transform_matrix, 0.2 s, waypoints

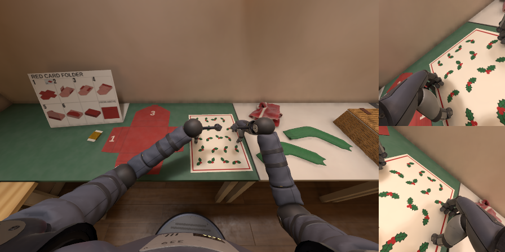R 565 -227 22, 0 4 -100, 100 9 0, 60, tips 15 9 124, 21 84 125, 4 84 125, -12 85 122, -28 87 109. L 544 -3 23, 1 -4 -100, -100 -9 0, 60, tips 15 -9 124, 21 -84 125, 4 -84 125, -12 -85 122, -28 -87 109. Base. Camera 128 5 580, 66 4 -75, 6 -100 0
right matrix: -0.090 0.996 0.000 0.565 0.995 0.090 0.039 -0.227 0.039 0.003 -0.999 0.022; gripper: 0.060; thumb: 0.015 0.009 0.124; index: 0.021 0.084 0.125; middle: 0.004 0.084 0.125; ring: -0.012 0.085 0.122; little: -0.028 0.087 0.109
left matrix: 0.092 -0.996 0.006 0.544 -0.995 -0.093 -0.037 -0.003 0.038 -0.003 -0.999 0.023; gripper: 0.060; thumb: 0.015 -0.009 0.124; index: 0.021 -0.084 0.125; middle: 0.004 -0.084 0.125; ring: -0.012 -0.085 0.122; little: -0.028 -0.087 0.109
base: 0.000 0.000 0.000

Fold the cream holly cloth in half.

right matrix: -0.090 0.996 0.002 0.565 0.995 0.090 0.038 -0.227 0.038 0.005 -0.999 0.014; thumb: 0.015 0.010 0.125
left matrix: 0.092 -0.996 0.008 0.544 -0.995 -0.093 -0.038 -0.003 0.039 -0.004 -0.999 0.015; ring: -0.012 -0.084 0.122
